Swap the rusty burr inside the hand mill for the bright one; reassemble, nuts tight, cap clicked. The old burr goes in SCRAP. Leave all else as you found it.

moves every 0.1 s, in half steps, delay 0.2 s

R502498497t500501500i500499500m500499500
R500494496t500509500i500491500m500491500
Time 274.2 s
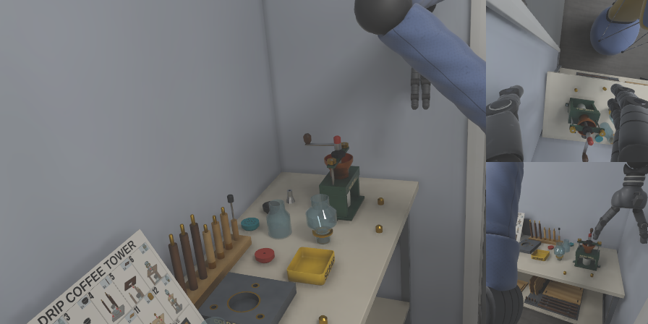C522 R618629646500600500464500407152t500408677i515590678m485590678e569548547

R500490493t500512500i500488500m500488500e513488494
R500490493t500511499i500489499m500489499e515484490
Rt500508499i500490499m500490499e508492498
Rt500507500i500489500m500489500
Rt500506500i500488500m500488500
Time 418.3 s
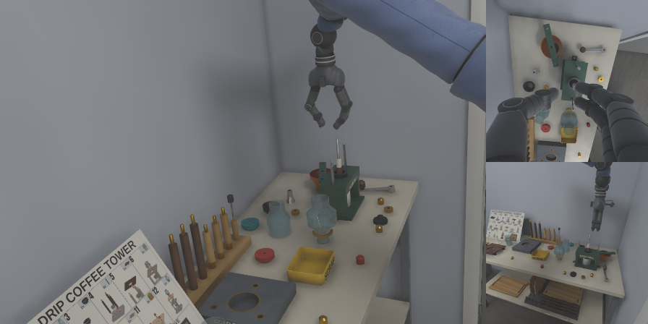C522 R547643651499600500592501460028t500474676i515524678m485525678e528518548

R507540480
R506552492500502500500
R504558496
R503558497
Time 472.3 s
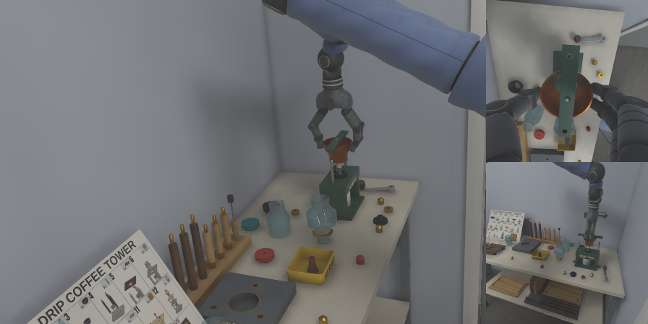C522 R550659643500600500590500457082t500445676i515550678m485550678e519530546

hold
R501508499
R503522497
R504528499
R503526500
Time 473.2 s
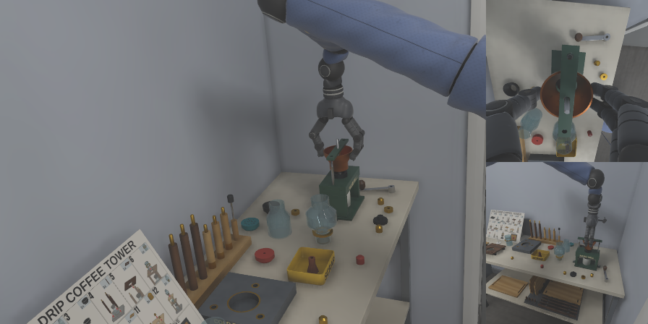C522 R551666643500600500590500457082t500445676i515550678m485550678e518534548

R501510499
R501510499
R503510497
R503512497t500507500i500495499m500495499
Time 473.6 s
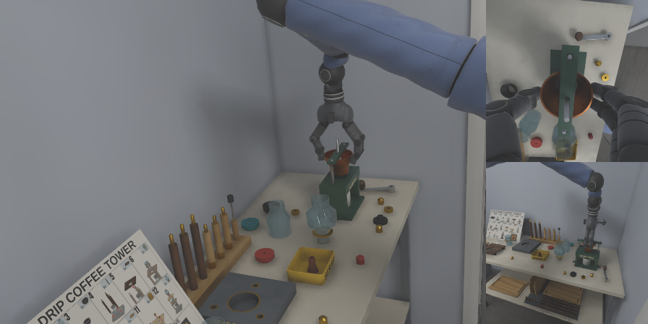C522 R551669643500600500590500457082t500445676i515550678m485550678e518536549

Rt500502500i500498500m500498500
Rt500499500i500501500m500501500
Rt500498500i500503500m500503500
Rt500497500i500504500m500504500
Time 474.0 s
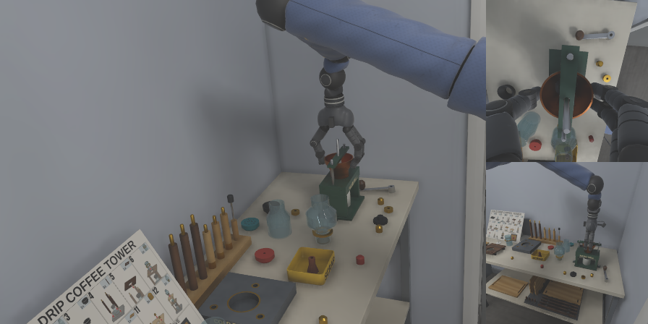C522 R551672644500600500590500457082t500445676i515550678m485549678e517538550

Rt500496500i500505500m500505500
Rt500492500i500509500m500510500
Rt500495500
hold
Rm500502500
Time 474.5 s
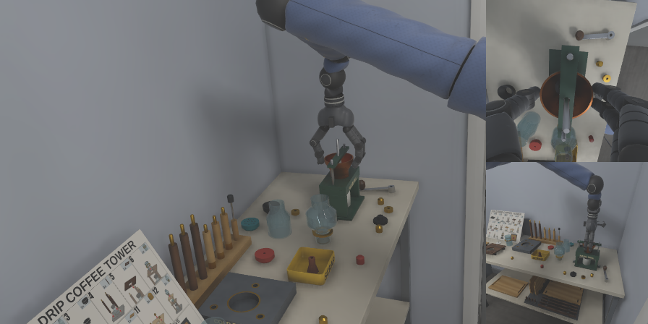C522 R551672644500600500590500457094t500439676i515556678m485556678e517538550

hold
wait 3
R500478497
R500456497
R502434496
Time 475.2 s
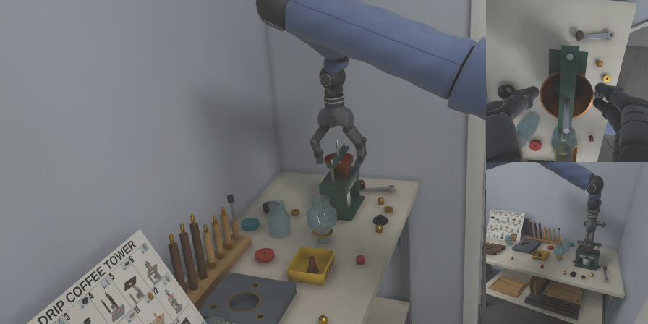C522 R551672644500600500590500457102t500437676i515561678m485561678e517538550

R502422496
R501416499e522454494
R500416500t500506500i500496500m500496500e523454495
R492424497499496501500t500513500i500488500m500488500
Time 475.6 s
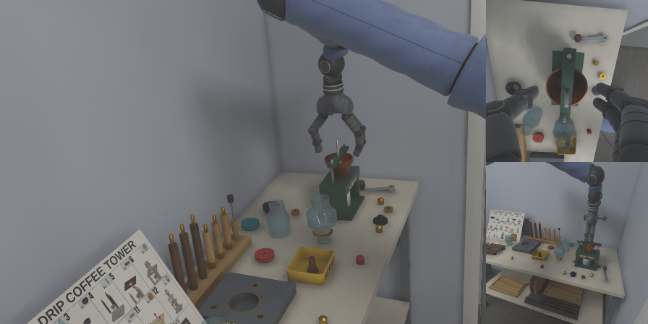C522 R551660643500600500590500457102t500437676i515561678m485561678e518531546

R480436496500492500500i500488500
R461456495500488500500t500508500i500488500m500488500
R445476493499484499500t500504500i500488500m500488500
R439496493500480500500t500509500i500488500m500488500
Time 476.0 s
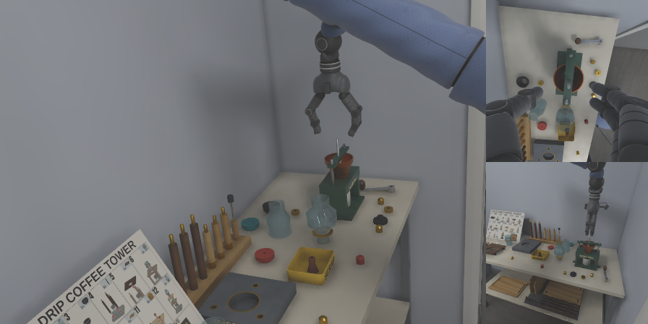C522 R548645643500600500592501460083t500447676i515552678m485552678e521522542

R439512493500478500500t500511500i500488500m500488500
R442522493499476501500t500512500i500488500m500488500
R447530492499476501500t500512500i500489500m500488500
R452538492501476501500t500511500i500495500m500495500
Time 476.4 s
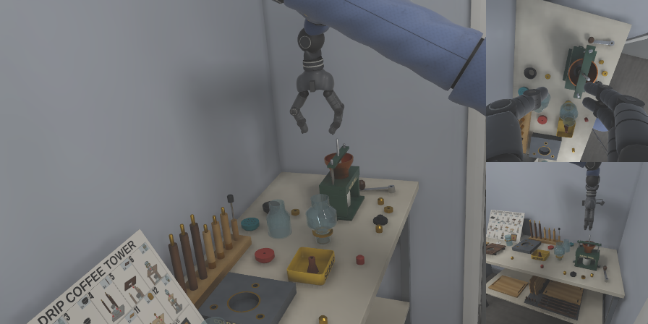C522 R536643642501600500596500473060t500456677i515539678m485539678e517523538

R455542492501474501500t500505500i500496500m500496500
R459544494501472501500t500501500i500499500m500499500
R463548496500472503500t500502499i500496499m500496499e487546515
R472554496499474501500t500502500i500499500m500499500e488548516
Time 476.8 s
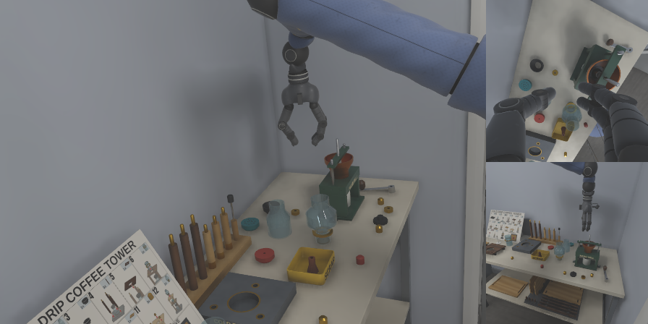C522 R525652641501600500600499491038t500469677i515529678m485530678e512531536

R475556496500474500500t500503500i500498500m500498500e487552515
R478556496501474501500t500505499i500497499m500496499
R480558493501474501500t500501500i500501500m500501500
R485558495501474501500t500499500i500501500m500501500
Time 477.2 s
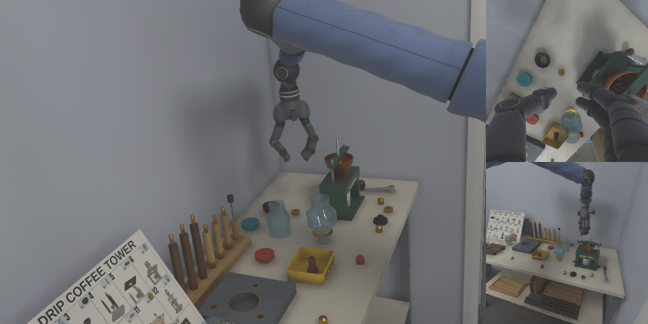C522 R517664641500600500599500512034t500471676i515527678m485527678e508540537

R486560497500476500500t500498501i500502501
R492560497500478500500
R494560497501480501500
R496560498501482501500
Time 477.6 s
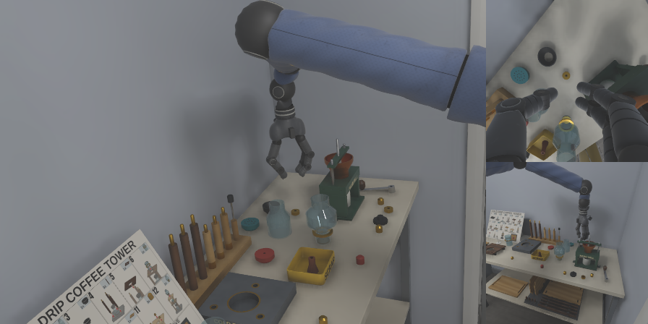C522 R513677640500600500595500530033t500471676i515527678m485527678e505551538

R497560497501484501500
R500550497500488500500e502544520
R501538499500492500500
R503520497
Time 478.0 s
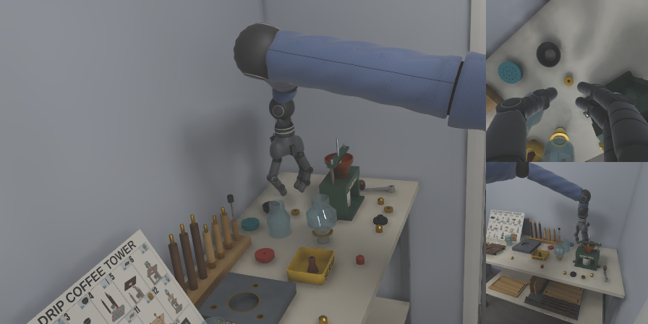C522 R511691640500600500590500543034t500471677i515528678m485527678e502563539

R503504497
hold
hold
hold
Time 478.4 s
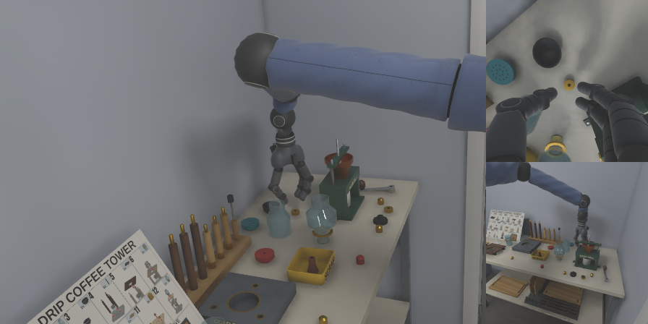C522 R511697640500600500589500546034t500471677i515528678m485527678e502566540

hold
R503512500
R504528499
R506542500501500501500
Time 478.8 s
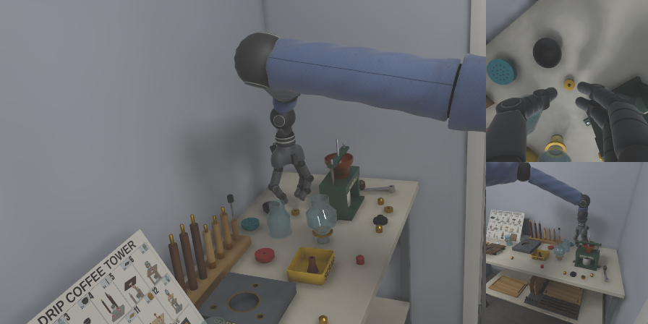C522 R511698640500600500589500546034t500471677i515528678m485527678e502566540

R504546499
R504536499
R503524497
R502510496
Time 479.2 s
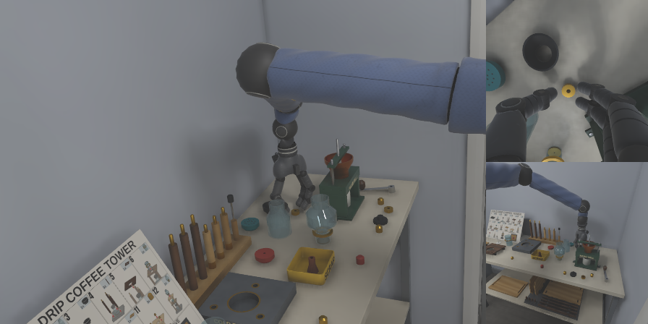C522 R512707640500600500589500546034t500471677i515528678m485527678e502572542

hold
R501498499
Rt500504500i500495500m500497500
Rt500505500m500496500
Ri500495500m500496500
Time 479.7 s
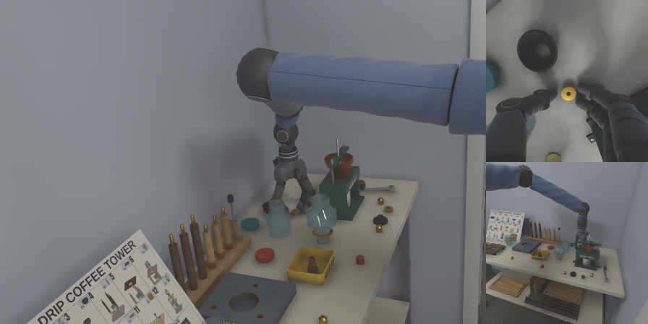C522 R512710640500600500589500546034t500471677i515528678m485527678e502575543

Rt500505500i500495500m500496500
Rt500505500i500495500m500496500
Rt500505500i500495500m500496500
Rt500505500i500494500m500496500
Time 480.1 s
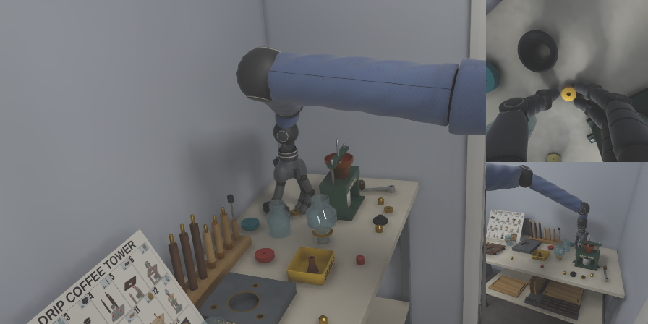C522 R512710640499600500589500546024t500476677i515522678m485523678e502575543

Rt500500499i500499500m500496501
Rt500503499i500497499m500499500
Rt500506498i500496498m500498499
Rt500510497i500494498m500496498
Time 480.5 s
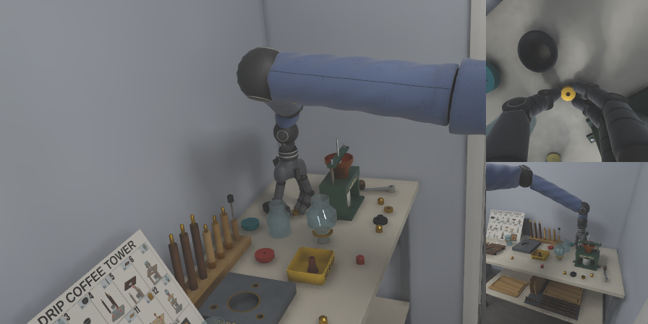C522 R512709640499600500589500546019t500478677i515519679m485519679e502574543

hold
Ri500493497m500495498
hold
hold
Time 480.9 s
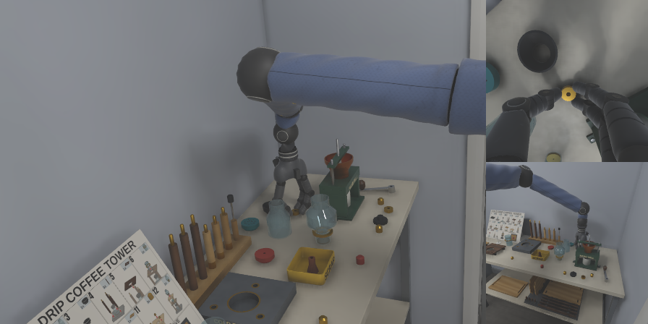C522 R512710640500600500589500546017t500479676i515519678m485519678e502575543

R503482497i500493498
R503462497
R500440497
R502424496e508458503
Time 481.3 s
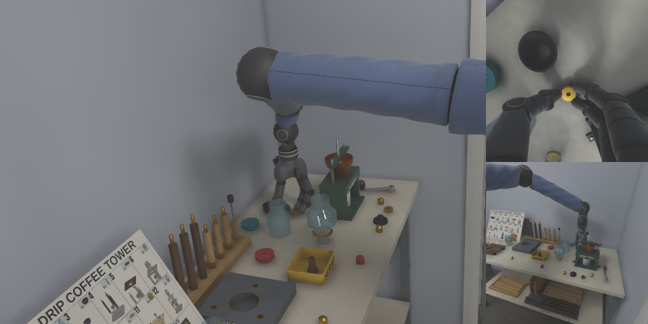C522 R512708640500600500589500546017t500479676i515519678m485519678e502574542

R504410496500498500500e510448502
R507402496500496500500e510448499
R513398494499494499500e509450495
R522398491499492499500e510448493
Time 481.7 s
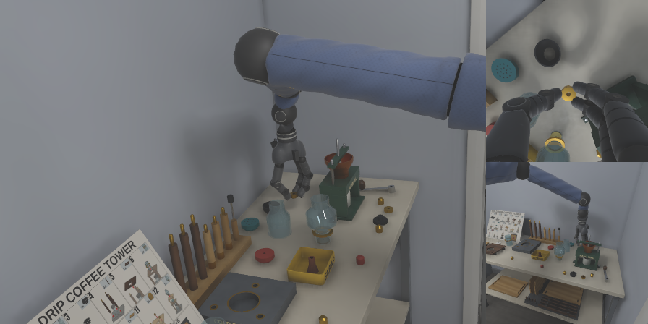C522 R512691640499600501588500547017t500480676i515519678m485519678e502564540

R532400484499492499500
R543404482500492500500
R553412476499492501500e524428497
R564420472497492500500e528424498
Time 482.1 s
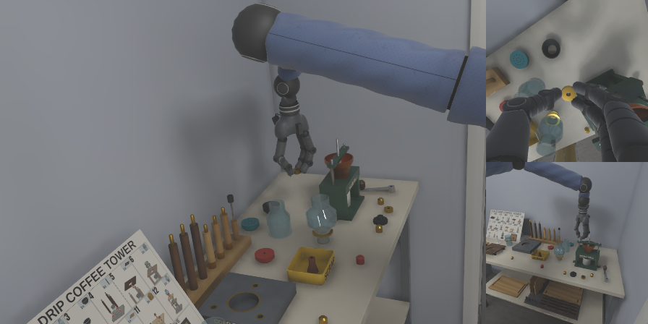C522 R518670638500600500585500552017t500480676i515519678m485519678e503551535

R576432468499492499500e520448495
R582450465499492499500e509476495
R574474468499494499500e504494502
R561494474e500508508
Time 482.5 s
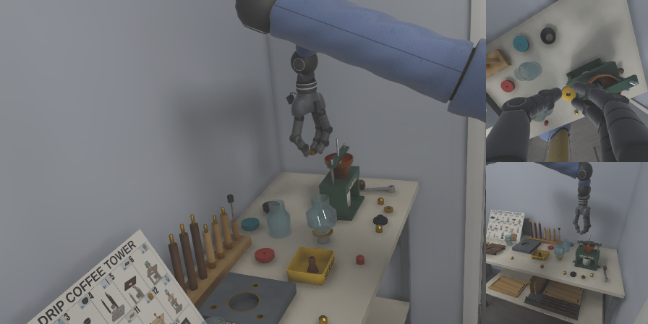C522 R532655632499600500582501557017t500480676i515519678m485519678e507536531

R539512483499498499500e498518513
R520520492e498520515
R506518497e499518514
R501510499
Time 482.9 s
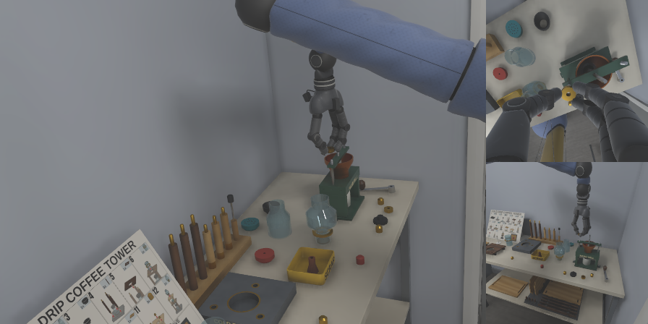C522 R543655628499600500581501559017t500480676i515519678m485519678e507535531

R503504497
R503500497
hold
hold
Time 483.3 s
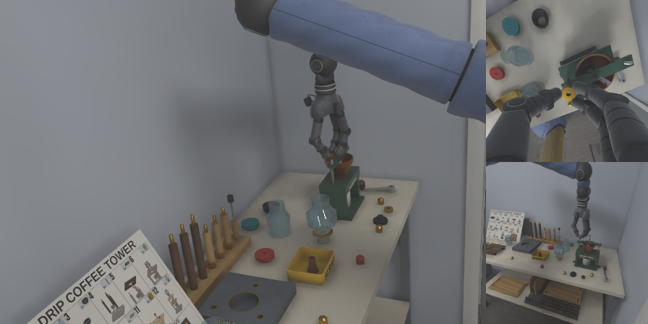C522 R543658628499600500581501559017t500480676i515519678m485519678e506537531

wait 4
R502500496
R502506496501500499500
R503510497
R501512499
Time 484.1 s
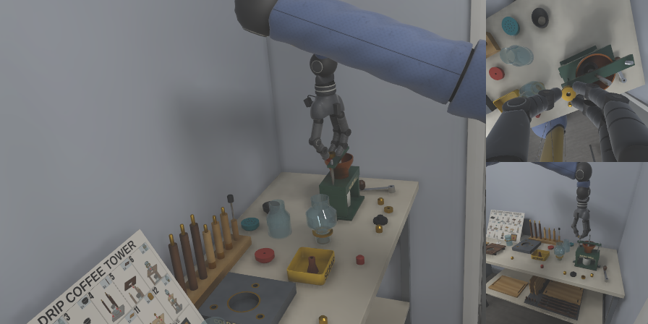C522 R543659628499600500581501559017t500480676i515519678m485519678e506537532

R501512499
R503510497
R503504497
hold
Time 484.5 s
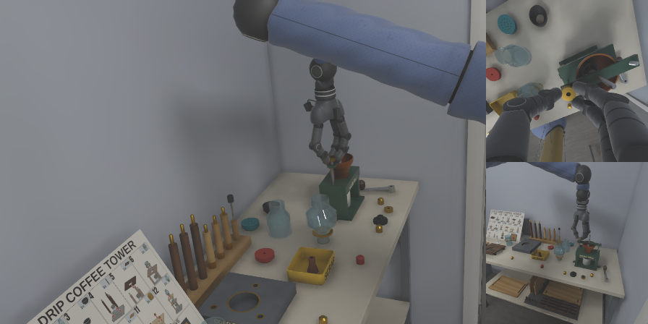C522 R543662628500600500581500559017t500480676i515519678m485519678e505540532

hold
R501496499500536500500t500509497i500491497m500494498
R500496500500572500500m500493498
R501498501501592501500e525466518
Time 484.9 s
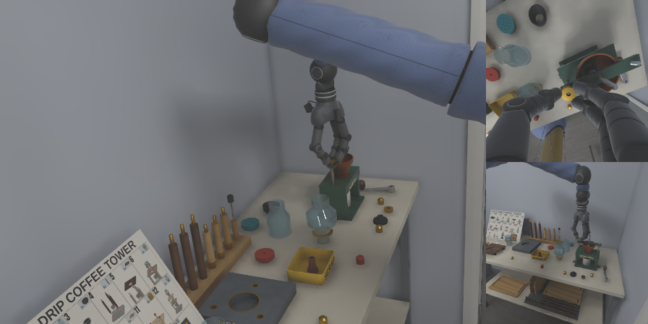C522 R543663628500600500582500557017t500479676i515519678m485519678e505540532

R501498501501598501500
R501498501500600500500
R500498500501600499500
R501498499501602499500e528466515
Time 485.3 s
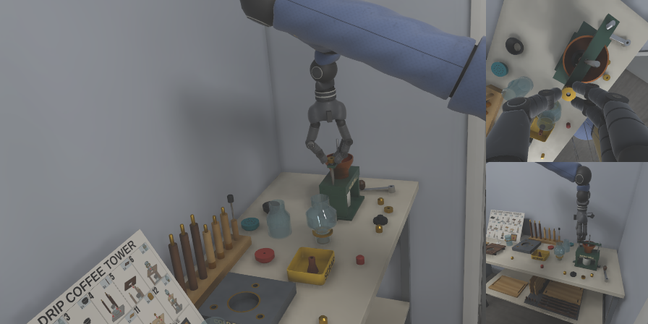C522 R543663629500600500600500492017t500479676i515519678m485519678e509533534

R501498499503604500500
R504500499503604500500
R504500499500604500500e537466523
R503500497500604500500
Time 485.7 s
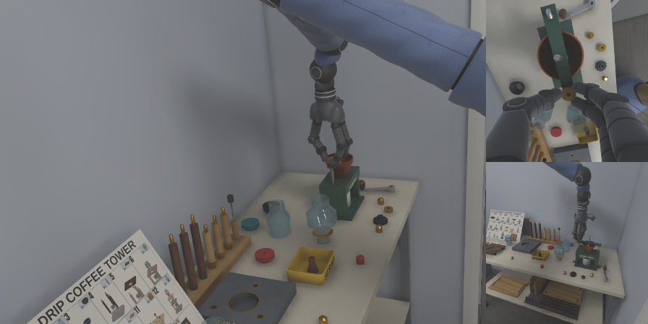C522 R543663629500600500567500426016t500480676i515519678m485519678e515524535

R503502497501604499500
R503500497501582499500t500505499i500495499m500497499e532476520
R502500496t500501500i500499500m500499500
R502500496500492500500t500499500i500501500m500502500
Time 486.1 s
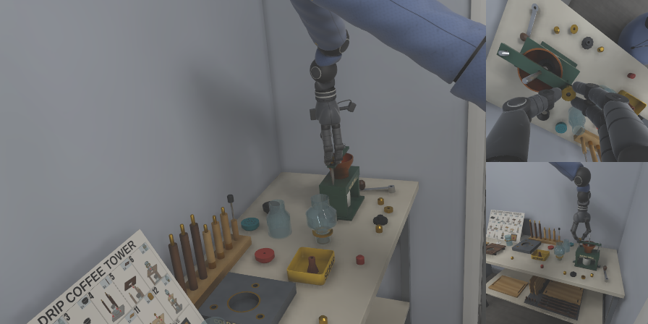C522 R543663629500600500498500400016t500480676i515519678m485518678e523516538

R500498497500452500500t500498500i500503500m500503500
R500496497500422500500t500497500i500504500m500505500
R500496497500404500500t500496500i500504500m500505500
R502496496499398501500m500503500e469546501
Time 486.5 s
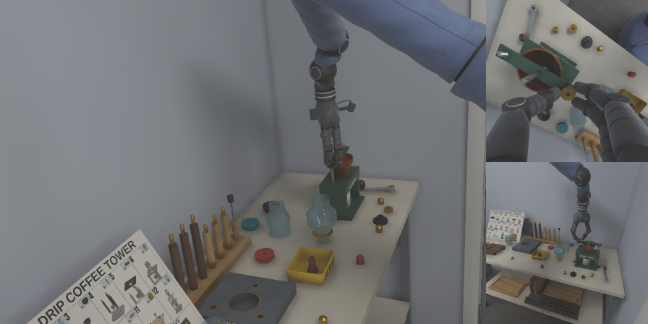C522 R543663629500600500512500401021t500477677i515522679m485520678e523515538

R503496497499398501500
R503496497499400501500m500501500
R502498496499400501500e474548502
R500498494499400501500t500505499i500496499m500497500
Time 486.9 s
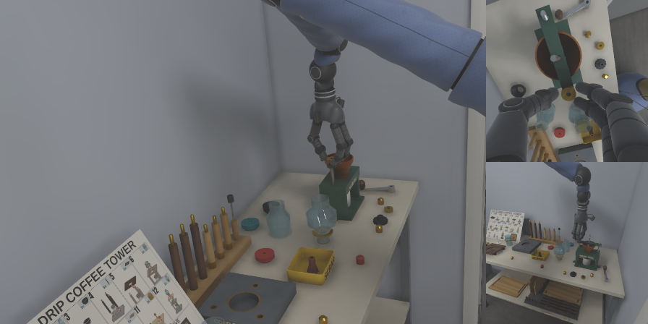C522 R543663629500600500576500435028t500474677i515524678m485524678e515524535

R502498496500400500500t500506499i500494499m500496500
R502498496500400500500t500506500i500494500e479546503
R502498496499400501500t500505500i500495500m500496500
R503496497499400501500t500499500i500501500m500496500
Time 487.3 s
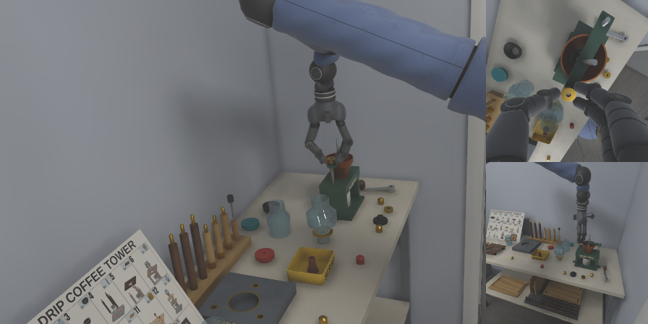C522 R543663629501600500600499503021t500478676i515521678m485522678e509533533

R503496497500430500500t500502499i500497499m500499500
R503498497500474500500t500507497i500495498m500497499
R501496499500522500500t500511496i500492497m500495497
R503494500500560500500t500508497i500494498m500495498e519476515
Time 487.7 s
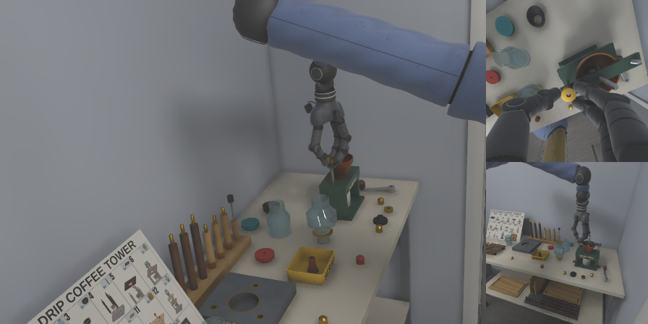C522 R543663628500600500581500558019t500479677i515520678m485520678e505541532

R503494500501582501500
R503494500501594501500t500508497m500494498
R501494499500600500500t500509497i500494498
R501494499500600500500e529462517
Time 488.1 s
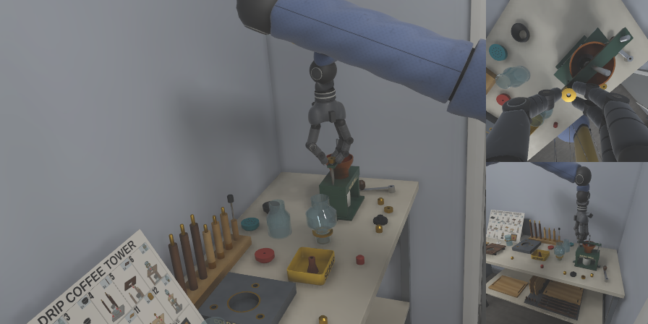C522 R543663629500600500599500517017t500480676i515519678m485520677e507536533

R501494499501600499500
R503494497501602499500m500493498
R503494497501606499500e533462518
R503494497503606500500
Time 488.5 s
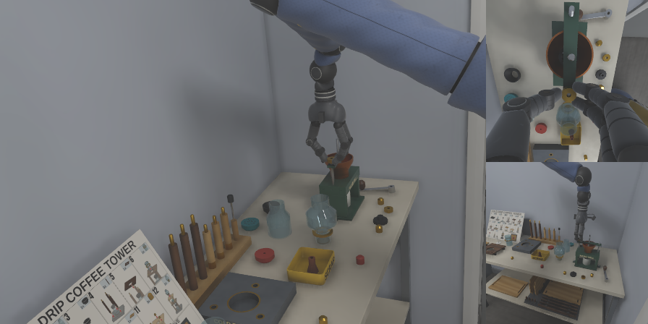C522 R543663629500600500584500445017t500480676i515519678m485520677e513528535

R503494497503604500500
R503496494500602500500
R502496496500592500500t500506498i500496499m500496499
R502494496500554500500t500502500i500499500m500499500
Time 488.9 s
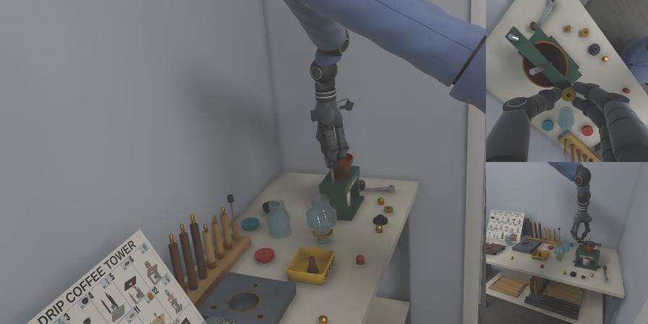C522 R543663630500600500521500402017t500480676i515519678m485520678e520518537

R500494494500508500500t500499500i500501500m500501500e507500510
R499494496500462500500t500498500i500503500m500503500e490518504
R497492497500428500500t500498499i500504500m500504500
R499494499500408500500t500498499i500504500
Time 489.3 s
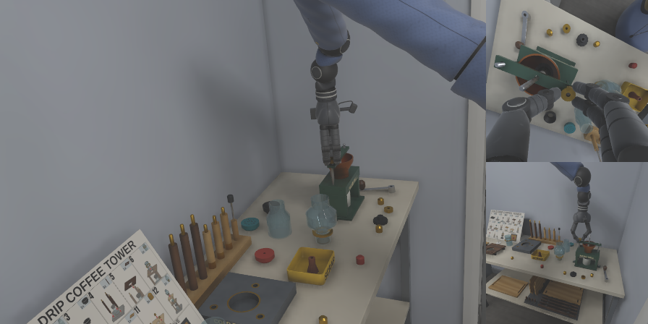C522 R543663629500600500493500400020t500477677i515519678m485520678e524514539

R500496497500398500500
R503496497500396500500e469548501
R503496497499398501500
R503496497499400501500t500499500
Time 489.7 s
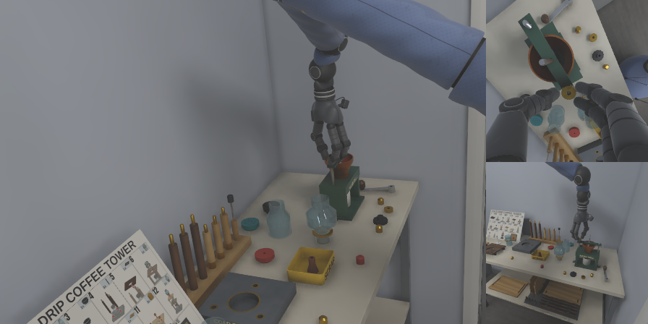C522 R542662629501600500558500419026t500475676i515524678m485524678e517521535

R502498496499402501500t500500501i500499500
R500498494499400501500t500504500i500495500m500495500e479546503
R502498496500400500500
R503498497500400500500t500505500i500495500
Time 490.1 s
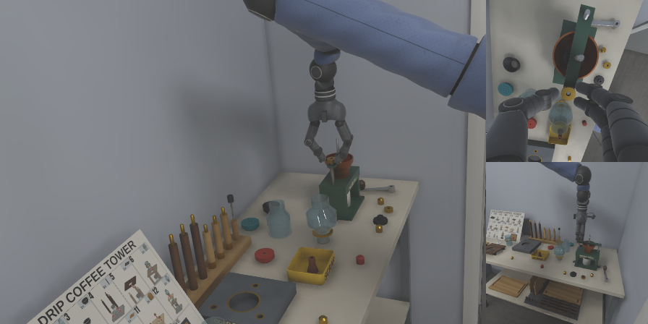C522 R542662629500600500598500480026t500475677i515524678m485524678e511530534

R502498496499400501500t500505500i500494500m500501500e484544506
R503498497499420501500t500501500i500498500m500499500
R503498497500460500500t500503499i500497499m500496499
R503498497500506500500t500507497i500495497m500492498
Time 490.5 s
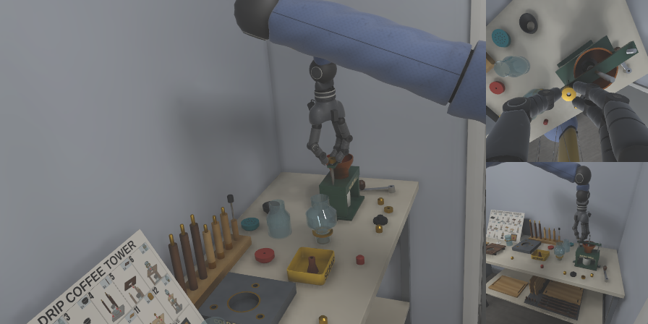C522 R542663628500600500587500550019t500479677i515520679m485521678e506539532

R501498499500550500500i500494497
R501496499500578500500t500506497i500496498m500494498e520472516
R501496499501592501500t500506498i500496499m500494498
R501498499501598501500t500508497i500495498m500492497
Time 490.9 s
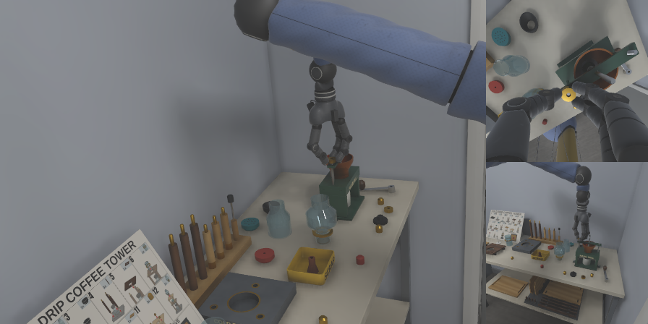C522 R542663629500600500593500538017t500480676i515518678m485520678e506539532

R501496499501600499500i500494498e526466517
R501496499501600499500
R503496497501602499500
R503496497501604501500
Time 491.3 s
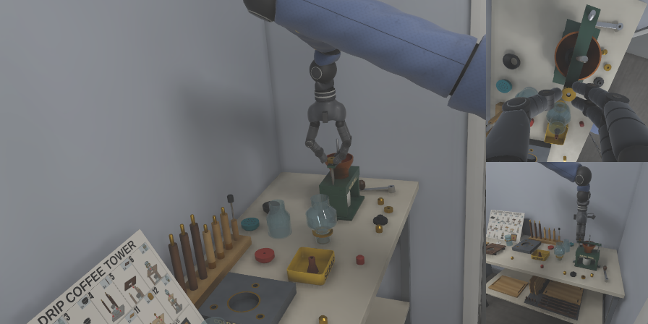C522 R543663629500600500594500467017t500480676i515518678m485519678e511531534

R503498497501606501500e536462521
R503498497501606499500
R502496496501604499500
R502498496501598499500e539468522
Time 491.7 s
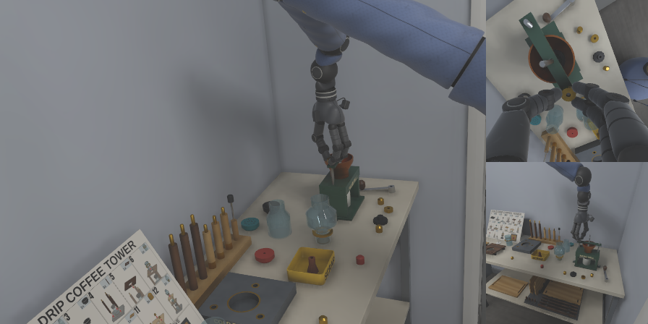C522 R543663629500600500544500410016t500480676i515518678m485519678e517522536

R502498496500568500500
R500498497500528500500
hold
hold
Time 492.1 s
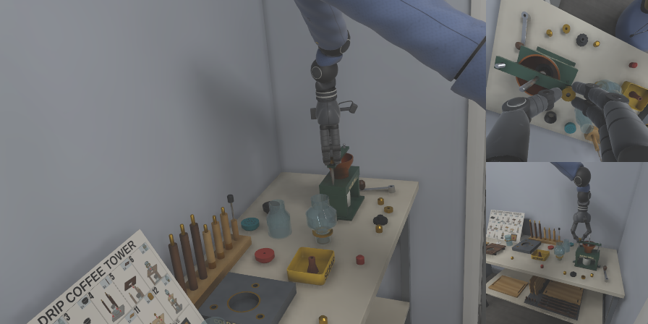C522 R544663629500600500487500401016t500479676i515518678m485519677e525513539

R499496496500496500500t500505498i500497499m500496499
R500496497500488500500t500501500i500499500m500499500
R499494499500462500500t500499500i500501500m500501500
R497494497500432500500t500498500i500503500m500503500
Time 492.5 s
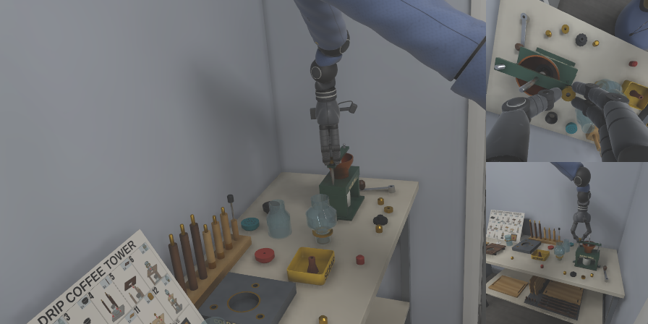C522 R544663629500600500488500401017t500479676i515518678m485519678e525513539

R499494496500408500500t500497500i500503500m500504500
R500494497499398501500t500497500i500502500
R501496499499398501500i500502500e473546503
R503498497499400501500i500501499
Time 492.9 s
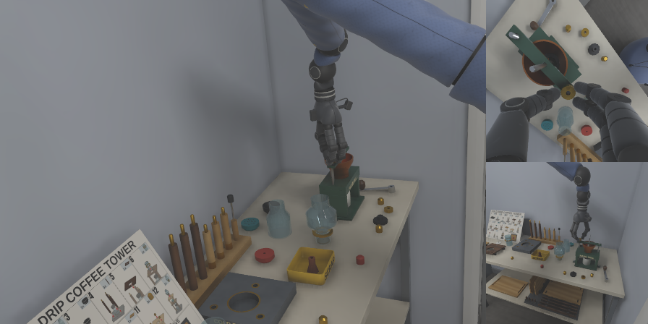C522 R543662629501600500540500408024t500476677i515522678m485522678e519519536

R503496497499400501500i500501499
R502496496499400501500i500501500m500501500e474548502
R502498496500400500500t500505500i500496500m500496500
R502498496500400500500e479546503
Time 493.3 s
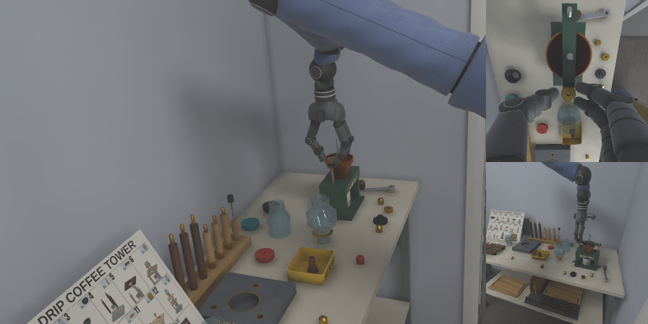C522 R543662629500600500592500460026t500475677i515524677m485523678e512528534

R502498496499398501500t500505500i500496500
R503498497499400501500t500502500i500496500m500501500
R503498497499416501500t500502499i500498499m500498499
R503498497500456500500t500506498i500497499m500495499
